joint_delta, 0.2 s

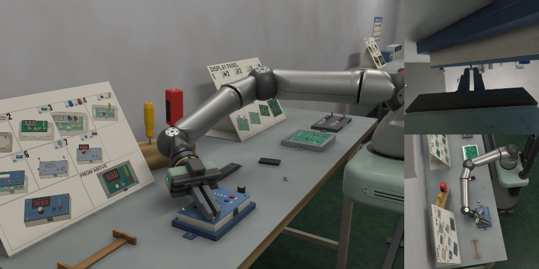R joints -9 87 71 77 -10 62 81, 299 535 52, -80 45 -39, -49 -87 0, 8. Torso joints 489. Base. Camera -90 1128 422, 55 -79 -28, -82 -57 0

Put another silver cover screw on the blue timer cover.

R497505498492504507501492 B500500500
